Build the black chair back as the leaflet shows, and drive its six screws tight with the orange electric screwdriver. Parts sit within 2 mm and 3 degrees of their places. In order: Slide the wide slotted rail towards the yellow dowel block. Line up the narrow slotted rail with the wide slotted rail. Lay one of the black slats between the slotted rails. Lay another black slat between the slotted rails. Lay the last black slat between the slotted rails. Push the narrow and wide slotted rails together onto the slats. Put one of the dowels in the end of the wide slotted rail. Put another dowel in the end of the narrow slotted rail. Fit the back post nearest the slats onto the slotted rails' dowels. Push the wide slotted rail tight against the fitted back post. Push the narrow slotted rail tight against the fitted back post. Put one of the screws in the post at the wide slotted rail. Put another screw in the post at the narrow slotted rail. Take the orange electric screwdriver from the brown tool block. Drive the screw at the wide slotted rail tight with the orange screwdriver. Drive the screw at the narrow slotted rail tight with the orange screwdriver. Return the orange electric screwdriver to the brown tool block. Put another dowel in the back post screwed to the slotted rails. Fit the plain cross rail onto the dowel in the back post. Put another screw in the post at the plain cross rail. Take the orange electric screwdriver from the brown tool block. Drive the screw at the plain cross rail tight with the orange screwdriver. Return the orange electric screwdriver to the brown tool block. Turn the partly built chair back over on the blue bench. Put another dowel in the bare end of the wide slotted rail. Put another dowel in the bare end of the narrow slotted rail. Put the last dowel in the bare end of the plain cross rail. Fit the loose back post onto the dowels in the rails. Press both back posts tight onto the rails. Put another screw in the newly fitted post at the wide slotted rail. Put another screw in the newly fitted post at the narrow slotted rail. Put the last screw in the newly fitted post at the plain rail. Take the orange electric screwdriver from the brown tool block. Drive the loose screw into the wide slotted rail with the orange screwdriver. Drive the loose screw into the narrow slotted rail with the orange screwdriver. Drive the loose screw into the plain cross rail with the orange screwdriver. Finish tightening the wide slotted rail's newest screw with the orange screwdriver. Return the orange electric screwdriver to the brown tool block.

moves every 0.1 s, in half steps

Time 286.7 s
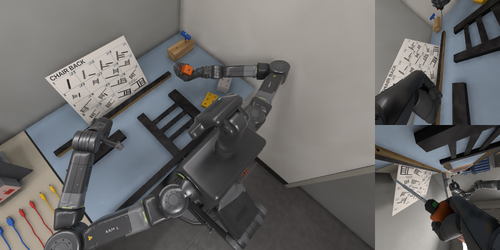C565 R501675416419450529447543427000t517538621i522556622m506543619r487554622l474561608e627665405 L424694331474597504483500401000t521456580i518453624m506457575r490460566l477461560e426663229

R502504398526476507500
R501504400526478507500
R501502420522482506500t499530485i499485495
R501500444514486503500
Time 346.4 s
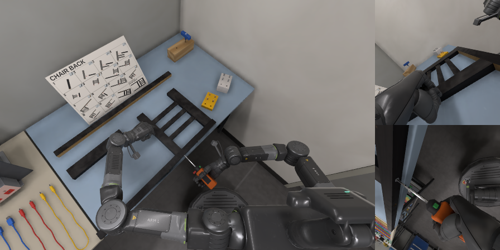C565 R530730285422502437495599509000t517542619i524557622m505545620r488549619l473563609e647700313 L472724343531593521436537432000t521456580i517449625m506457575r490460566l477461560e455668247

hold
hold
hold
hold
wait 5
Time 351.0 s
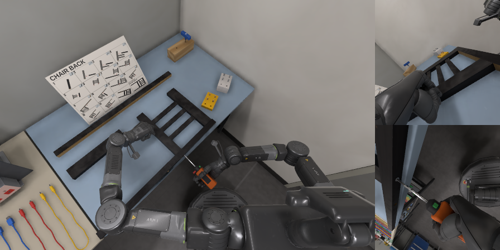C565 R530730285422501437494599509000t518542619i524557622m505545620r488549619l473563609e647700313 L472724343531593522437537432000t521456580i517449625m506457575r490460566l477461560e454668247

hold
hold
hold
hold
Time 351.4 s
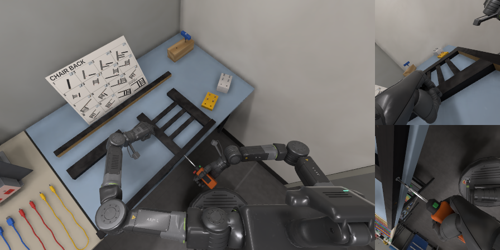C565 R530729285423501436494599509000t519542619i524558622m505545620r488549619l473562609e647700313 L472724343531593522437537432000t521456580i517449625m506457575r490460566l477461560e454668246

R496498501501502504500
R496498501501504504500
R497498503
hold
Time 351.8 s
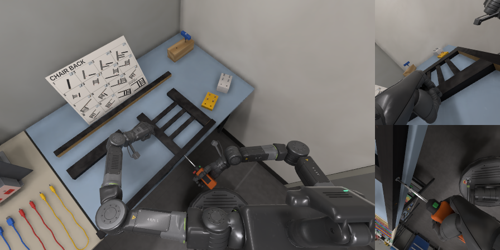C565 R530729285422501438494599509000t519542619i524557622m505545620r488549619l473562609e647700313 L472724343531593522437537432000t521456580i517449625m506457575r490460566l477461560e455668246

Rt501530484 Li501506497
hold
hold
hold
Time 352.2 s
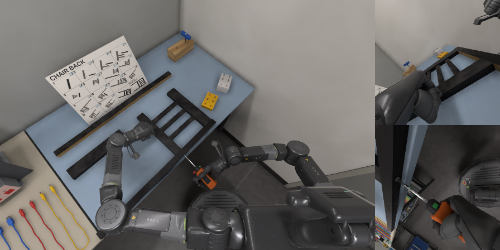C565 R530730285422503438495599510000t518542619i524558622m505545620r488549619l473563609e647699313 L472724343531593522437537432000t521456580i517449625m506457575r490460566l477461560e455668246

hold
hold
hold
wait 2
R497496503
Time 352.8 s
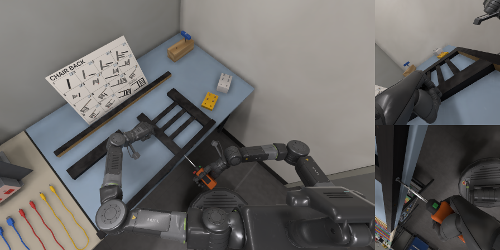C565 R530730285422503438496599511000t518542619i524558622m505545620r488549619l473563609e647699313 L472724343531593522437537432000t521456580i517449625m506457575r490460566l477461560e455668246

R499496503500500504500 L512552491
R501498502503500501500 L509552494
R501500502506500500500 L505552496
R503502501510500498500 L500552500
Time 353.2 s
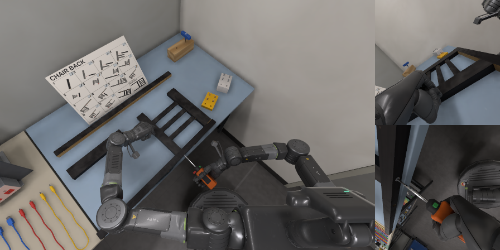C565 R530730285422507438498599513000t518542619i524558622m505545620r488549619l473562609e646697314 L472724343532593521436537433000t521456580i517450625m506457575r490460566l477461560e455669247

R506504498511500496500 Li501505498
R506504500512500493500 L497552499
R509504496510500494500 Li501503498
R515504490
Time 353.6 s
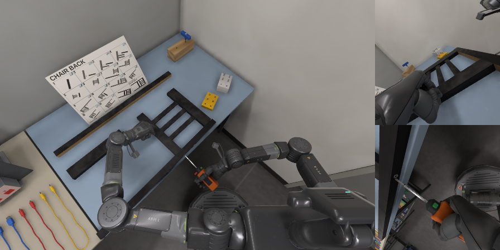C565 R532731283422514438502598520000t518542619i524557622m505545620r488549619l473563610e646694316 L472724344532593520436537433000t521456580i518451625m506457575r490460566l477461560e455670248

R520502486 L499544496i500502499
R520502486 L500532496
R513502490 L502518495i500502499
R507500495 L502504495
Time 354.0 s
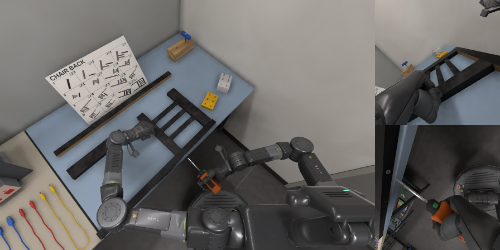C565 R535732280422514439502598520000t518542619i524557622m505545620r488549619l473563610e649694316 L472724343531593518435535432000t521456580i517451625m506457575r490460566l477461560e455669248

L502488495i500501499
L503470497
Rt501530484 L506452498500500500500i500499500
L506450498i500499500
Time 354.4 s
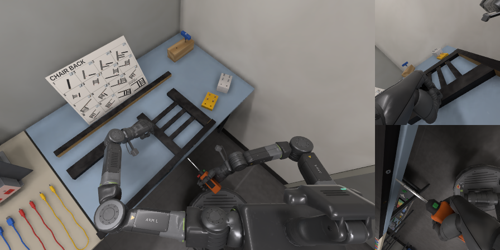C565 R535731280422514439502598520000t518542619i524557622m505545620r488549619l473563610e650694316 L472717343530594517435533432000t521457580i518455624m506457575r490460566l477461560e454667246

L504464499
Li500499500
L501496497i499497501
hold
Li499496501
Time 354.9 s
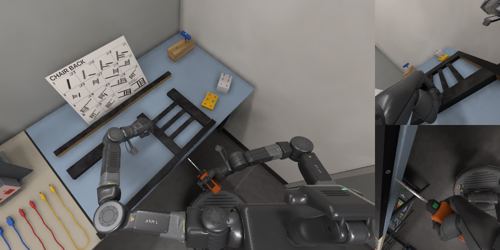C565 R535731280422514439502598520000t518542619i524557622m505545620r488549619l473563610e650694316 L472714343530594517435533432000t521457580i518454624m506457575r490460566l477461560e454666246

Li500498501
hold
R502498495
R504500494
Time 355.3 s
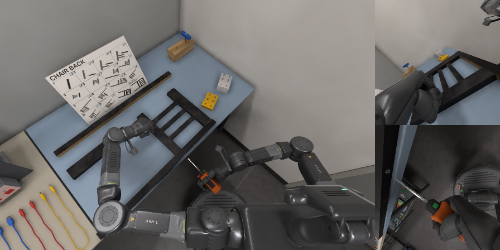C565 R535731280422514439502598520000t518542619i524557622m505545620r488549619l473563610e650694316 L472714343530594517435533432000t521456580i518452624m506457575r490460566l477461560e454666246

hold
R501498497
hold
hold
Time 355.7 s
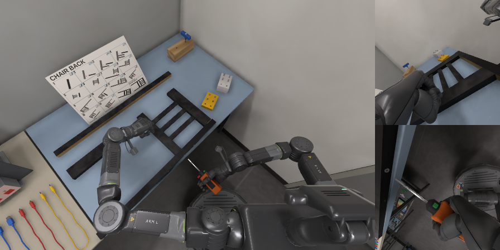C565 R535732279422514439502598520000t518542619i524557622m505545620r488549619l473563610e650694316 L472714343530594517435533432000t521456580i518452625m506457575r490460566l477461560e454666246

R517496495500502500500 L517492500501500504500
R539492489496504501500 L539484502501502508500
R560482504490510506500 L565474502501504514500
R573470533483518511500 L588468504502504521500
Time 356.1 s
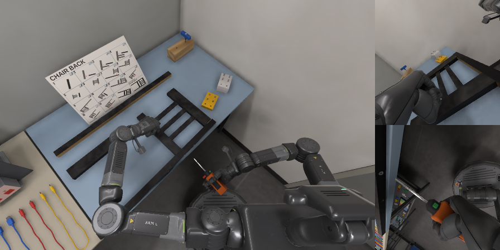C565 R544729280419509442500599515000t518542619i524557622m505545620r488550619l473563610e658695315 L481711343523596517431529433000t521456580i518452625m506457575r490460566l477461560e454665245

R582464554480524514500e616500473 L599464506503504523500
R581462558478526515500e614500463 L601464505503506523500
R579462559478526515500e609502455 L598464504502506521500
R579460559479526517500e602504447 L598466504502506521500
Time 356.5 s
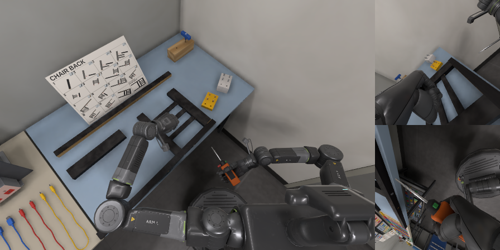C565 R561721293409491459490599500000t518542619i524557622m505545620r488550619l473563610e682695307 L502704344508598518425518436000t521456580i518452625m506457575r490460566l477461560e455666248

R579460557479524517500e593504442 L601464505503506523500e509514555
R579460557479524517500e583502437 L601464505503506523500
R579460557476524516500e574500436 L598464504503504523500
R579462557476526516500e565500436 L594470504502504521500
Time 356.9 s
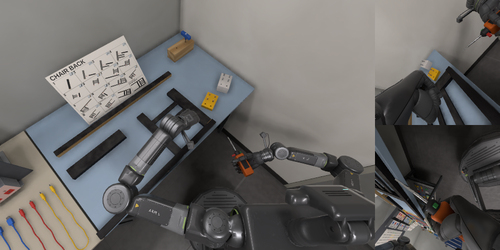C565 R577712306406474479477596487000t518542619i524557622m505545620r488550619l473563610e700695294 L522697346492598520421506440000t521456580i518452625m506457575r490460566l477461560e458669262

R579462559477526518500e559498438 L581472502502504516500
R579460557479524517500 L556480501501504513500
R576458556479526517500 L532486498501502508500
R575458554478526515500 L514492497
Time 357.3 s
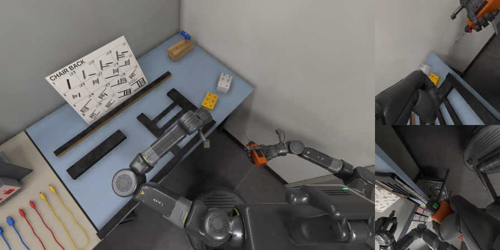C565 R594704319408461502462590478000t518542619i524557622m505545620r488550619l473563610e712694281 L532694346485597521419500441000t521456580i518452625m506457575r490460566l477461560e463670274

R576458556478526515500 L503498497
R577458558479526517500
R575460558477526518500
R575460558476526516500
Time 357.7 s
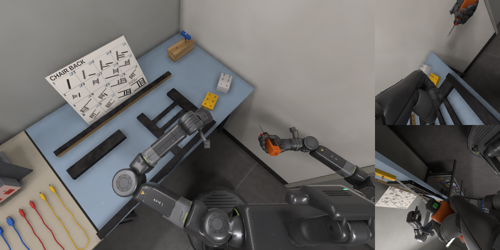C565 R611695333416453526447580472000t518542619i524557622m505545620r488550619l473563610e718691271 L532694346485597521419500441000t521456580i518452625m506457575r490460566l477461560e463670275

R573458555478524515500
R571458554479524517500t500529484m500499500r500498499l499496499
R559464545482520514500
R543474532487516510500
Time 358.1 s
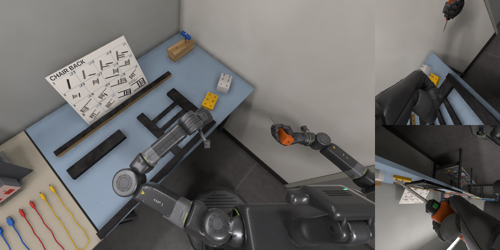C565 R624688343426450544435570471000t517542619i524557622m505545620r488549619l473563609e722688265 L532694346485597521419500441000t521456580i518452625m506457575r490460566l477461560e463670275

R524482518493510505500
R509492507
Rm500498499l498497500
hold
R499496496
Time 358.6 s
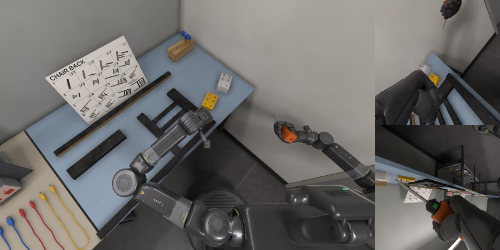C565 R627686346429449548432568472000t517541619i524557622m505545620r488549619l473563609e722687264 L532694346485597521419500441000t521456580i518452625m506457575r490460566l477461560e463670275

R499496496498500501500
hold
L499498496
hold
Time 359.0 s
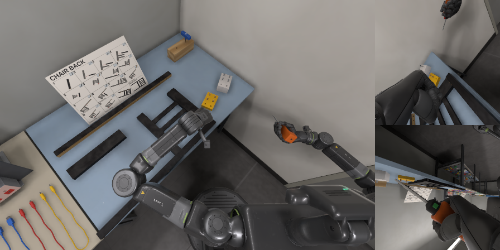C565 R627686346429449549432567471000t517541619i524557622m505545620r488549619l473563609e722687264 L532694346485597521419500441000t521456580i518452625m506457575r490460566l477461560e463670274

hold
hold
B502501503
B508503512
R500496500499500498500 B516506524
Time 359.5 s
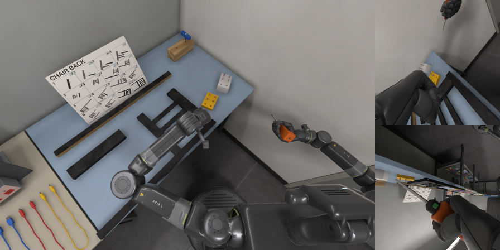C565 R625686347429449548432567471000t517541619i524557622m505545620r488549619l473563609e721687267 L530693346484596521420500440000t521456580i518452625m506457575r490460566l477461560e461670274

R497498503 B523509536
B530511546
B537514556
B542517564
